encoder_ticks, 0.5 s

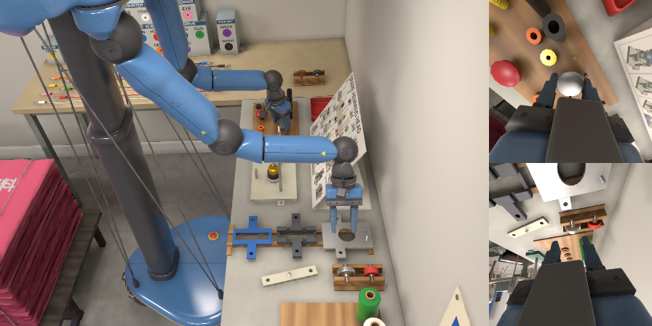R joints -2 27 57 -28 -86 -85, 592 -300 147, 0 -47 -88, 100 1 0, 44. L joints 9 -4 85 -6 -72 37, 419 295 45, 12 12 -99, 71 -71 0, 49. Torso joints 816. Base. Camera 453 -1087 1175, -10 71 -69, 99 6 -9
2022,2360,2692,1729,1074,1076,44,2155,1998,3012,1977,1224,2471,49,816,0,0,2048

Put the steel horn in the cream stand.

2022,2360,2692,1729,1075,1076,44,2041,1863,3217,1964,1141,2578,38,816,0,0,2048
